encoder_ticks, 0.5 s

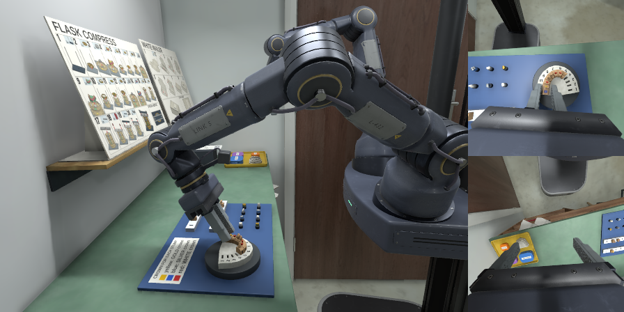R joints -9 10 5 97 -21 79 19, 410 -204 259, 0 0 -100, 0 100 0, 110. L joints 26 52 27 70 -40 95 11, 473 319 57, -49 0 -87, 2 100 0, 20. Torso joints 475. Camera 325 804 368, 24 -93 -27, -97 -23 -5
1943,2164,2108,3147,1812,2948,2270,110,2338,2645,2357,2841,1593,3124,2169,20,475

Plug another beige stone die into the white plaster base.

1943,2165,2108,3148,1812,2948,2270,110,2328,2623,2360,2837,1602,3149,2163,20,475
